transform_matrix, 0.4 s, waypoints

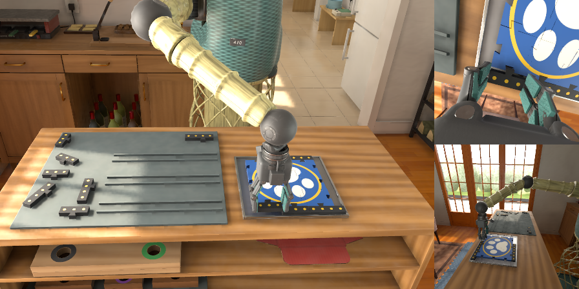R 885 89 46, 1 1 -100, -8 100 1, 69. Base. Camera 1680 -42 725, -85 -2 -53, -3 100 2
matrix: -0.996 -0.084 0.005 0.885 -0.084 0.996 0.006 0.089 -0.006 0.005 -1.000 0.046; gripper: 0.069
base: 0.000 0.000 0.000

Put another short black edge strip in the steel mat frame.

matrix: -0.996 -0.085 0.013 0.885 -0.085 0.996 -0.003 0.089 -0.013 -0.004 -1.000 0.042; gripper: 0.061
